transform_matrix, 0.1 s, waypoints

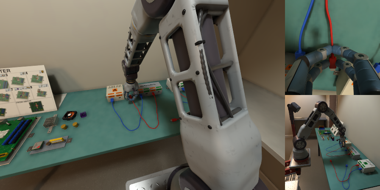R 845 129 51, 13 4 -99, -22 97 1, 0, tips 18 -6 145, 18 5 144, -18 13 146, -18 -14 147. Base. Head -13 40. Camera 319 171 514, 75 -18 -64, -23 -97 0
matrix: -0.966 -0.225 0.129 0.845 -0.222 0.974 0.036 0.129 -0.133 0.006 -0.991 0.051; gripper: 0.000; thumb: 0.018 -0.006 0.145; index: 0.018 0.005 0.144; middle: -0.018 0.013 0.146; ring: -0.018 -0.014 0.147
base: 0.000 0.000 0.000
head: -0.231 0.699

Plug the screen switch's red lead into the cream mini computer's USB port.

matrix: -0.966 -0.225 0.126 0.834 -0.222 0.974 0.035 0.136 -0.131 0.006 -0.991 0.055; thumb: 0.018 0.021 0.126; index: 0.018 -0.032 0.116; middle: -0.018 -0.032 0.113; ring: -0.018 0.032 0.113
head: -0.218 0.692
